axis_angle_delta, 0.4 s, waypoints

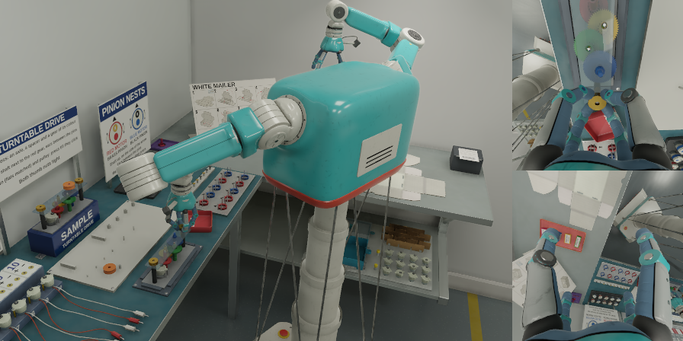R 340 -375 438, 1 1 -100, 0 100 1, 126, tips 0 -73 123, 72 0 123, 0 72 123, -72 0 123. L 302 338 80, 1 0 -100, 34 94 0, 18, tips 0 14 122, 15 0 122, 0 -17 123, -16 0 123. Base. Camera -705 1066 925, 62 -64 -46, -70 -71 5

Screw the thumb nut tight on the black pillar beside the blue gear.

right position: 0.0 0.0 0.0
left position: 0.0 0.0 -0.1; rotation: 0.00 0.01 -1.00 30.3; gripper: 0.4; thumb: 0.0 -2.9 -2.2; index: -4.0 -0.1 -3.7; middle: 0.0 4.2 -4.0; ring: 4.1 -0.1 -3.8
base: 0.0 0.0 0.0
